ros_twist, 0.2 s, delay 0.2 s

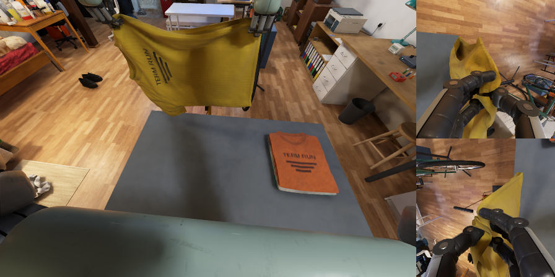R 755 -111 545, 50 0 -87, -87 0 -50, 4, tips 0 -8 144, 23 -1 146, 0 13 146, -23 -1 144. L 756 414 552, 50 0 -86, 86 -2 50, 1, tips 0 8 144, 23 5 142, 0 -10 149, -23 4 143. Base. Head 5 55. Camera 129 8 735, 57 5 -82, 9 -100 0

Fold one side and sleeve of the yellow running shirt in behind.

right_twist: {linear: {x: 0.011, y: -0.007, z: -0.029}, angular: {x: 0.00, y: 0.00, z: 0.00}}
right_gripper: {position: 0.000}
right_thumb: {thumb_x: 0.000, thumb_y: 0.000, thumb_z: 0.000}
right_index: {index_x: 0.000, index_y: 0.000, index_z: 0.000}
right_middle: {middle_x: 0.000, middle_y: 0.000, middle_z: 0.000}
right_ring: {ring_x: 0.000, ring_y: 0.000, ring_z: 0.000}
left_twist: {linear: {x: 0.007, y: 0.003, z: -0.021}, angular: {x: 0.00, y: 0.00, z: 0.00}}
left_gripper: {position: 0.000}
left_thumb: {thumb_x: 0.000, thumb_y: 0.000, thumb_z: 0.000}
left_index: {index_x: 0.000, index_y: 0.000, index_z: 0.000}
left_middle: {middle_x: 0.000, middle_y: 0.000, middle_z: 0.000}
left_ring: {ring_x: 0.000, ring_y: 0.000, ring_z: 0.000}
cmd_vel: {linear: {x: 0.000, y: 0.000}, angular: {z: 0.00}}
head: {pan: 0.00, tilt: 0.00}
